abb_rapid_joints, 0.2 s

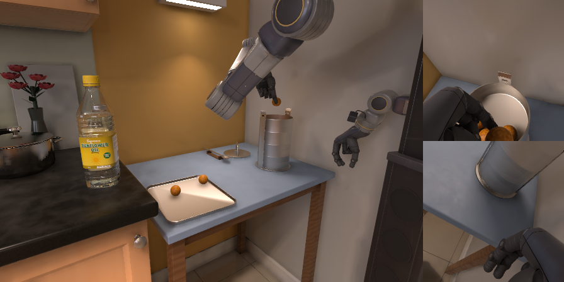R joints -24 -31 -6 125 -10 -68 15, 258 -105 107, -16 -5 -99, 95 26 -17, 25, tips 15 26 124, 23 67 125, 6 67 125, -10 40 66, -21 39 59. L joints 32 50 -51 97 57 -93 23, 482 76 307, -31 -26 -91, -89 41 19, 16, tips 15 -25 124, 15 -68 126, 6 -44 67, -10 -41 60, -21 -40 54. Torso joints 696. Base. Camera -450 499 403, 95 -16 -26, -17 -99 0
T_ROB_R: MoveAbsJ [-24.0,-30.9,-6.0,124.9,-10.1,-67.5,14.6], vmax, fine, tool0;
T_ROB_R: g_MoveTo 25.4;
T_ROB_R: Set_thumb [15.1,26.4,124.1];
T_ROB_R: Set_index [23.5,66.5,125.2];
T_ROB_R: Set_middle [5.8,67.1,125.2];
T_ROB_R: Set_ring [-10.3,40.4,66.0];
T_ROB_R: Set_little [-21.3,38.7,59.3];
T_ROB_L: MoveAbsJ [32.1,50.0,-50.6,96.5,57.3,-93.0,23.5], vmax, fine, tool0;
T_ROB_L: g_MoveTo 16.5;
T_ROB_L: Set_thumb [15.1,-24.7,124.5];
T_ROB_L: Set_index [15.3,-68.4,125.7];
T_ROB_L: Set_middle [6.3,-43.8,66.9];
T_ROB_L: Set_ring [-9.8,-41.3,59.7];
T_ROB_L: Set_little [-21.4,-40.3,54.3];
Set_torso [696.4];
Set_base [0.0,0.0,0.0];

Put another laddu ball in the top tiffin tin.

T_ROB_R: MoveAbsJ [-24.0,-30.9,-6.0,124.9,-10.1,-67.6,14.6], vmax, fine, tool0;
T_ROB_R: g_MoveTo 25.3;
T_ROB_R: Set_thumb [15.1,26.2,123.9];
T_ROB_R: Set_index [23.5,67.2,125.9];
T_ROB_R: Set_middle [5.7,67.6,125.3];
T_ROB_R: Set_ring [-10.4,40.5,65.4];
T_ROB_R: Set_little [-20.9,38.7,59.3];
T_ROB_L: MoveAbsJ [25.1,52.2,-51.9,90.2,55.2,-87.6,26.2], vmax, fine, tool0;
T_ROB_L: g_MoveTo 1.7;
T_ROB_L: Set_thumb [15.8,-31.9,123.1];
T_ROB_L: Set_index [15.8,-62.3,124.1];
T_ROB_L: Set_middle [6.2,-43.9,66.8];
T_ROB_L: Set_ring [-10.0,-41.4,59.8];
T_ROB_L: Set_little [-21.0,-39.9,54.7];
